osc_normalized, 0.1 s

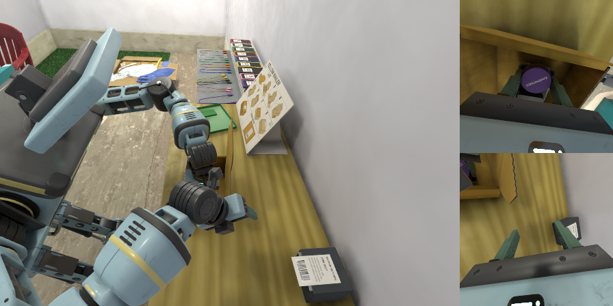R 631 -215 1031, 54 26 -80, 84 -4 55, 72. L 536 -27 879, -1 0 -100, -100 9 1, 55. Base. Camera 533 -545 1582, 12 72 -68, 99 -10 7

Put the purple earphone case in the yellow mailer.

[0.000, 0.000, 0.000, 0.000, 0.000, 0.000, -0.31, -0.001, -0.003, -0.005, 0.000, 0.000, 0.000, 0.04, 0.000, 0.000, 0.000]
